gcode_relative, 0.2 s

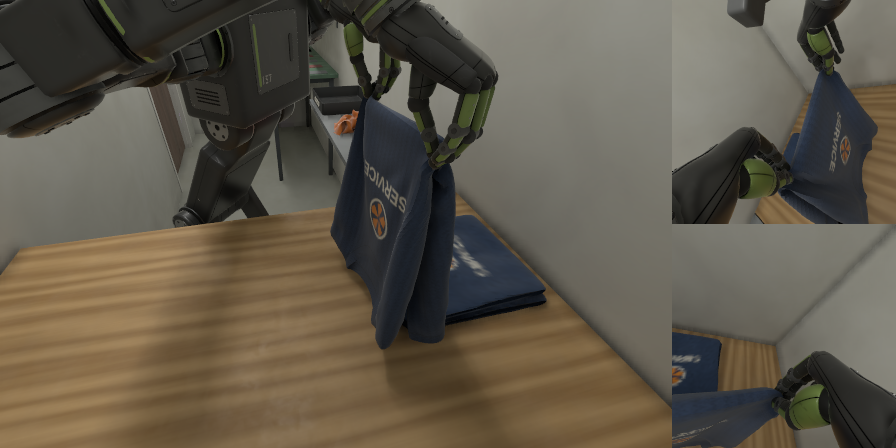R 517 -293 393, 5 1 -100, 99 11 5, 0, tips 19 42 123, 23 56 127, 8 49 127, -12 47 121, -28 50 109. L 364 -123 393, 6 1 -100, -100 -2 -6, 0, tips 14 -47 124, 16 -62 127, 4 -59 126, -12 -48 120, -28 -53 109. Base. Camera 562 -639 547, -34 70 -62, 89 45 2

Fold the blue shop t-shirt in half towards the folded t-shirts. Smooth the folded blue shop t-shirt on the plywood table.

T1 G91 G1 X2.5 Y1.8 Z-11.1
T2 G91 G1 X2.4 Y2.4 Z-11.5 A0.0 B0.0 C0.2 S0.0
